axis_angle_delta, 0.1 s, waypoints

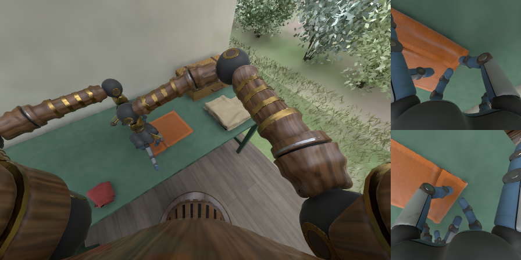R 443 253 883, 1 -4 -100, -39 92 -5, 27, tips 0 -24 179, 143 0 160, 0 23 179, -144 0 160. L 595 370 882, 2 -4 -100, -39 92 -5, 28, tips 0 24 178, 146 0 158, 0 -23 179, -143 0 160. Base. Head 0 56. Camera 107 5 1551, 55 0 -83, 1 -100 0

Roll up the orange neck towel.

right position: -0.2 0.4 0.0; rotation: 0.37 -0.65 0.67 0.1; gripper: 2.7; thumb: 0.0 0.0 0.0; index: 0.4 0.0 -0.4; middle: 0.0 0.0 0.0; ring: -0.2 0.0 -0.2
left position: -0.2 0.2 0.0; rotation: -0.01 0.98 -0.19 0.1; gripper: 2.7; thumb: 0.0 0.0 0.0; index: 0.0 0.0 0.0; middle: 0.0 0.0 0.0; ring: -0.4 0.0 -0.4
base: 0.0 0.0 0.0
head: 0.2 0.0
